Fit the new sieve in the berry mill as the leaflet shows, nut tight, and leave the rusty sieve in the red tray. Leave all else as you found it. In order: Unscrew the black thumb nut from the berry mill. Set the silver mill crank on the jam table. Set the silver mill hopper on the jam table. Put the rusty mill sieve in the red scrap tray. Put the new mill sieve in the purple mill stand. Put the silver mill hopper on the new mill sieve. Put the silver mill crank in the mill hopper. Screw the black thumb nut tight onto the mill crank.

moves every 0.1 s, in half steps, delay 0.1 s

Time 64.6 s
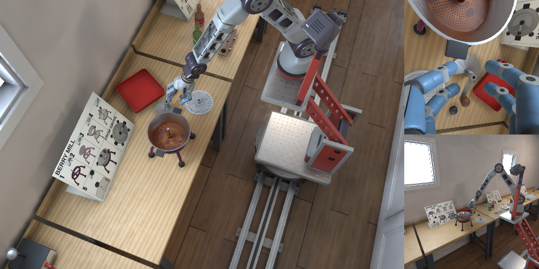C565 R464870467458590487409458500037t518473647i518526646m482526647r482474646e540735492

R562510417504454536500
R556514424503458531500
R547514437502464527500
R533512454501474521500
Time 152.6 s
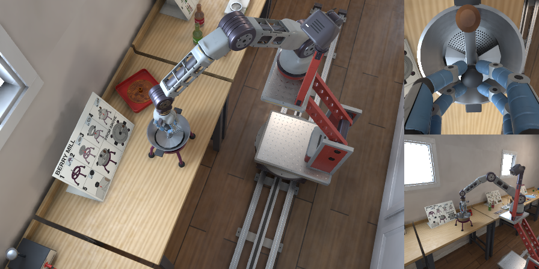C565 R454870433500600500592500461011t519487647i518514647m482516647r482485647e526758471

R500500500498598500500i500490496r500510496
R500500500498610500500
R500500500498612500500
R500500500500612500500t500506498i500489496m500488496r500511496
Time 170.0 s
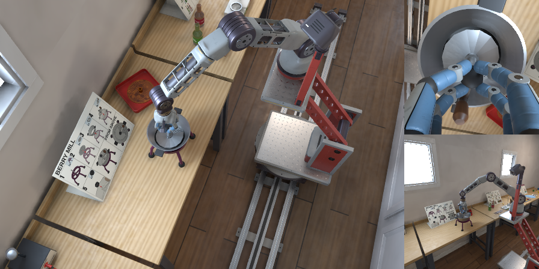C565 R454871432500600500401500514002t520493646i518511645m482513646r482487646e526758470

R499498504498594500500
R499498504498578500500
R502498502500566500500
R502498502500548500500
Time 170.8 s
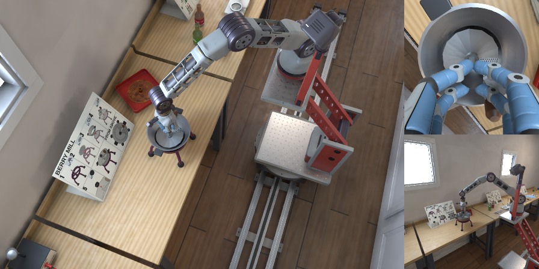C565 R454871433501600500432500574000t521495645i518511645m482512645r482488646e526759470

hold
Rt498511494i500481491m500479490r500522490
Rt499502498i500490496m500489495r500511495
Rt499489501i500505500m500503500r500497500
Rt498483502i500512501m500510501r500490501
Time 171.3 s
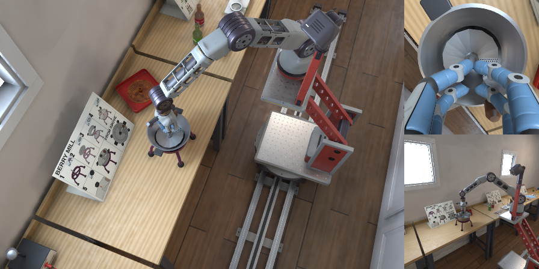C565 R454871433500600500433500574000t521495645i518511645m482512646r482487646e526759470

Rt497483502i500513501m500511501r500490501
Rt498489501i500512502m500510501r500490501
Rt499497500i500504501m500505500r500496500
Rm500501500r500499500
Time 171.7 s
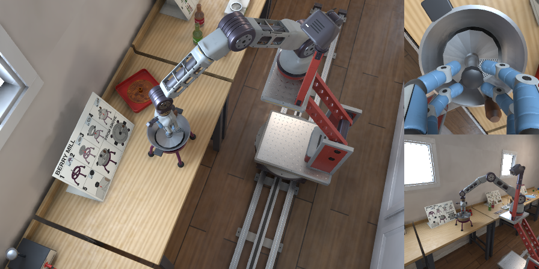C565 R454871432500600500433500574030t518477647i518523646m482522647r482478647e526759470

Ri500498500m500499500r500501500
Rt500501500
Rm500499500r500501500
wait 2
R500500500500480500500
R500500500500464500500
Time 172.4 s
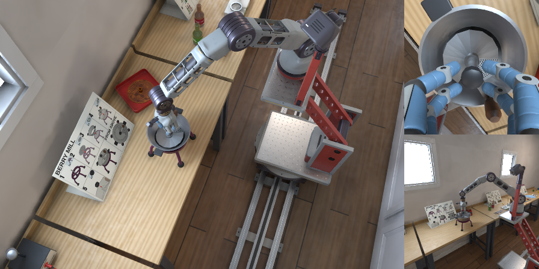C565 R454871432500600500433500574029t518477647i518522647m482523647r482477647e526759470

R500500500500470500500
hold
hold
hold
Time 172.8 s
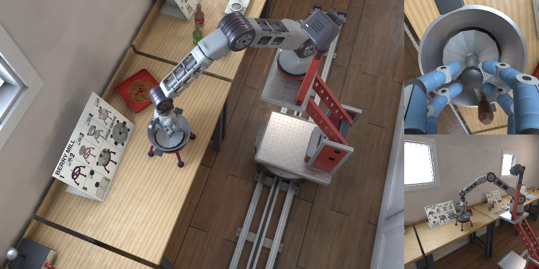C565 R454871432500600500421500562029t518477647i518522647m482523647r482477647e526759470

R500500500500504500500t500503500i500496500m500497500r500503500
R500500500500508500500t500505500i500495500m500495500r500505500
R500500500500510500500t500505500i500495500m500495500r500505500
R500500500500510500500t500505500i500494500m500495500r500505500
R500500500500514500500t500505500i500495500m500495500r500505500
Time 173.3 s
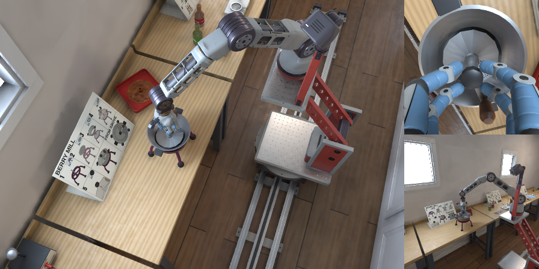C565 R454871432500600500424500565021t518482647i518518647m482519647r482481647e526759470

R500500500500520500500t500505500i500494500m500495500r500505500
R500500500500534500500t500505500i500494500m500500499r500501500
R500500500500550500500t500503500i500494500
R500500500500558500500t500500499i500493499m500500499
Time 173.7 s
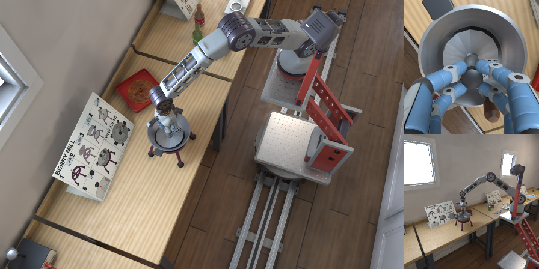C565 R454871432500600500434500575010t518487647i518513647m482517647r482484647e526759470

R500500500500560500500t500499500i500493499r500499500
R502500500500560500500t500505498i500494497m500494498r500507497
R502500500498562500500t500512496i500486493m500485495r500516494
R502500500498562500500t500517493i500479488m500477490r500524489
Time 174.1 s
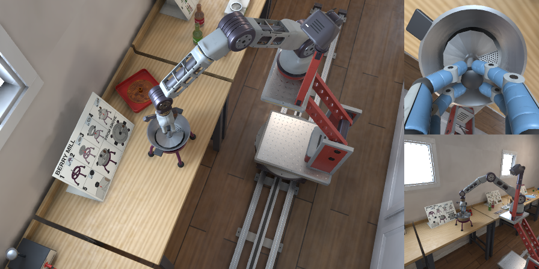C565 R454871432500600500469500595004t518488646i518507647m482518646r482484647e526759470

R504500501500558498500t500515493i500479488m500475489r500525488
R504500499500538498500
R500500500500500500500
hold
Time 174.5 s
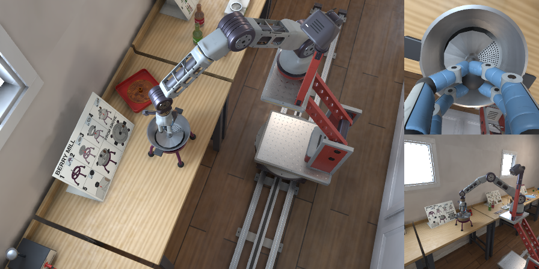C565 R454871432500600500504500600000t518492645i518502644m482518646r482488646e526759470

hold
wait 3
Rt500510495i500486492m500479491r500519491
Rt500500498i500500498m500490496r500507496
Rt500488501i500515502m500502500r500494500
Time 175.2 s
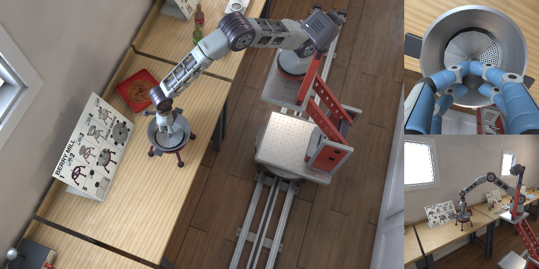C565 R454871432499600500498500600000t518492645i518503644m482517646r482487646e526759470

Rt500486502i500519503m500505501r500491501
Ri500522503m500505500r500490501
Ri500521503m500504500r500493501
Rt500498500i500509501m500502500r500497500
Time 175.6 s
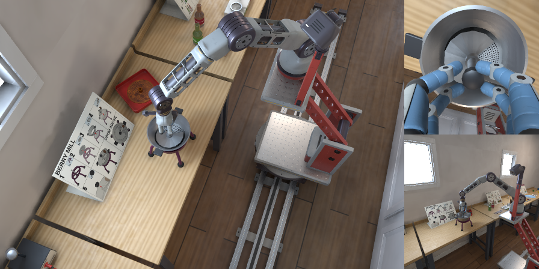C565 R454871432500600500499500600023t519479647i518518646m482522647r482479646e526759470

Ri500500501m500500501r500501500
Ri500496500m500499500r500501500
hold
hold
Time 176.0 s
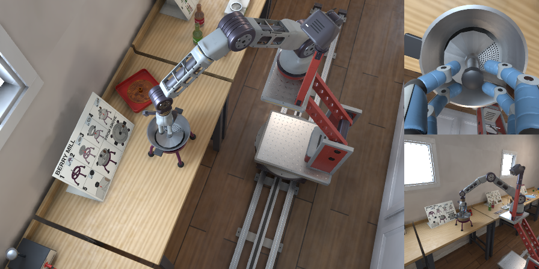C565 R454871432500600500499500600031t519477647i518525647m482523647r482477647e526759471

R500488500t500498500i500501500m500502500r500498500
R502472500t500495500i500505500m500505500r500495500
R505452503497500503500t500492500i500508500m500508500r500492500
R511438507496500507500t500490500i500510500m500510500r500490500
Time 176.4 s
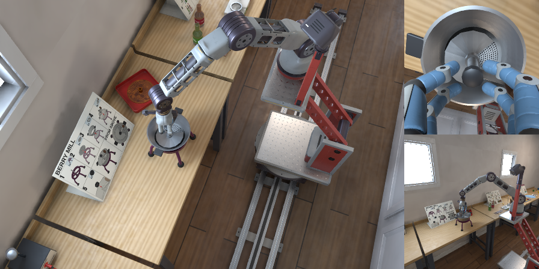C565 R454869432500600500499500600033t519475647i518524647m482524647r482476647e526757471

R524430513492500517500t500490500i500511500m500511500r500489500
R535432518487500524500
R544440524484500527500
R543448526484500527500
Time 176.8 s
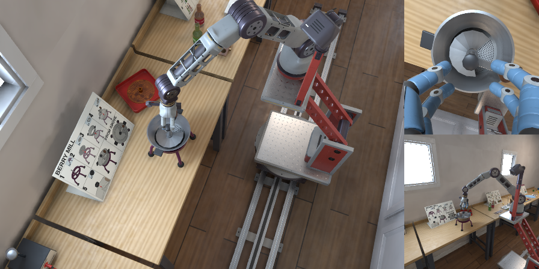C565 R458856434489599494499506600056t519464647i518536647m482536647r482464647e536744476

R538458523486500526500
R533466518489500522500
R524478512493500515500
R517484508494500509500
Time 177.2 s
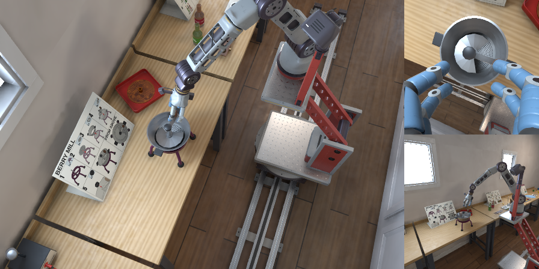C565 R465847438472595485497515599059t519463647i518538647m482537647r482463647e550731484

R507492504497500505500
R502498502
hold
hold
